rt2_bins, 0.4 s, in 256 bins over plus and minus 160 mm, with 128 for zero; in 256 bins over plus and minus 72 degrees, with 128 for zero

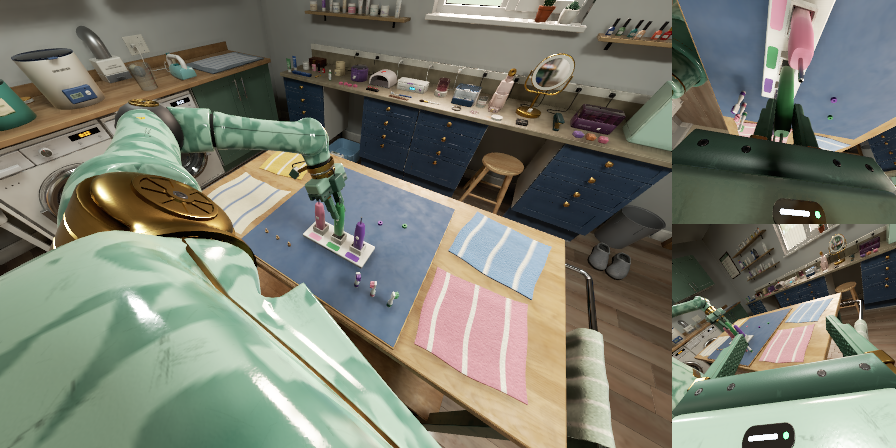R 311 -328 247, 70 71 -4, 69 -69 -23, 110. L 379 393 151, 11 -35 -93, 96 28 0, 23. Base. Camera 89 60 601, 43 50 -75, 76 -65 0

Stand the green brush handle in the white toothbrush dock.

0 128 128 128 128 128 128 0 128 129 114 128 127 128 255 128 128 128
